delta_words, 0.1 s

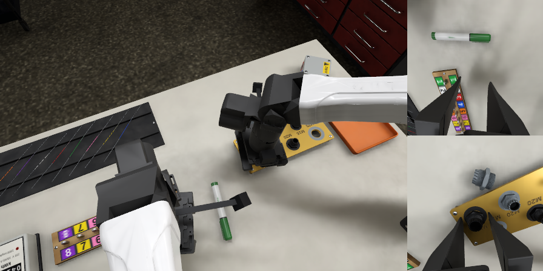R 109 578 288, 0 100 1, 99 0 14, 47. L -35 512 73, 0 100 1, 5 1 -100, 51. Camera 612, -2 88 47, 100 3 0

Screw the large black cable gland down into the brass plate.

R close 9 L right 0
